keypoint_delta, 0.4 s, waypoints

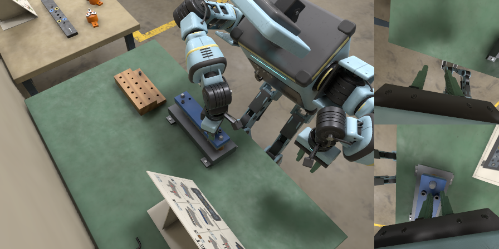R 66 899 576, 0 100 0, -47 0 -88, 19. L 346 855 435, 0 100 -1, -65 1 76, 42. Base. Camera 1028, -2 82 57, 100 3 0

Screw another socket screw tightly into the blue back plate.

R499500500462500506541500492 L500500500500501500500501500 B500500500
